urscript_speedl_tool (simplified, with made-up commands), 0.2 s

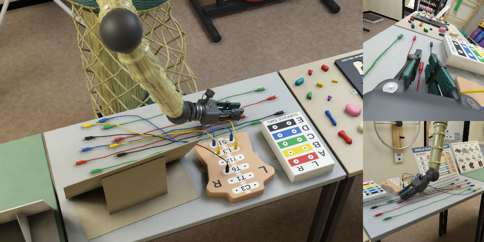R 161 1420 1317, 89 35 31, 33 0 -94, 20. Camera 1464, -2 74 67, 100 2 0

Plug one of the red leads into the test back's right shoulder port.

speedl(in_tool([-0.014, 0.005, 0.023, 0.00, 0.00, 0.00]), a=5)
rq_move(211)
